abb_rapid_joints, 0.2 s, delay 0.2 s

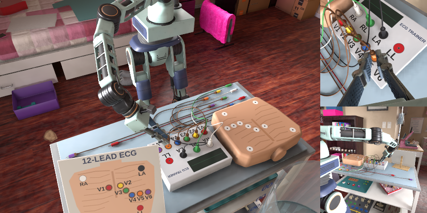R joints 65 90 69 55 143 -66 93, 613 -266 105, 30 54 -79, 87 -50 -2, 13. Torso joints 422. Base. Camera 1157 -542 860, -65 31 -69, 43 90 0
MoveAbsJ [65.5,90.2,68.8,55.2,142.6,-66.2,93.3], vmax, fine, tool0;
g_MoveTo 13.2;
Set_torso [422.4];
Set_base [0.0,0.0,0.0];

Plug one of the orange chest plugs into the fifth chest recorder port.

MoveAbsJ [65.1,90.9,68.5,54.6,142.4,-66.0,92.9], vmax, fine, tool0;
g_MoveTo 0.2;
Set_base [-0.1,0.0,0.0];
